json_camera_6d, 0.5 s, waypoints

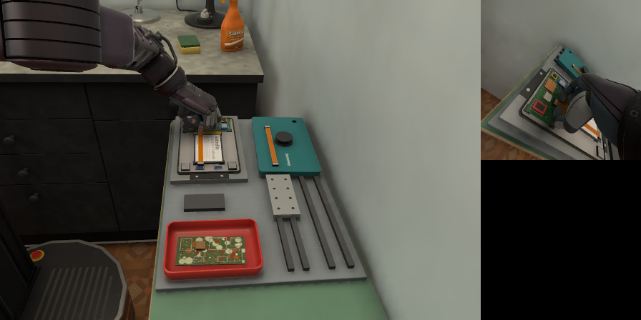R -82 -62 745, -3 80 60, 100 -1 5, 5, tips 14 25 90, 15 50 91, 5 37 60, -8 34 54, -18 33 48. Base. Camera 1317, 5 -79 -61
{"arm": {"position": [-0.082, -0.062, 0.745], "rotation": [-0.045, -0.596, 0.802, 0.999, -0.006, 0.051], "gripper": 0.005, "thumb": [0.014, 0.025, 0.090], "index": [0.015, 0.050, 0.091], "middle": [0.005, 0.037, 0.060], "ring": [-0.008, 0.034, 0.054], "little": [-0.018, 0.033, 0.048]}, "base": [0.000, 0.000, 0.000]}

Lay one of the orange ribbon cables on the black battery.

{"arm": {"position": [-0.082, -0.070, 0.735], "rotation": [-0.061, -0.602, 0.796, 0.998, -0.022, 0.061], "gripper": 0.006, "thumb": [0.014, 0.026, 0.091], "index": [0.015, 0.053, 0.091], "middle": [0.005, 0.037, 0.061], "ring": [-0.008, 0.034, 0.055], "little": [-0.018, 0.033, 0.049]}, "base": [0.000, 0.000, 0.001]}
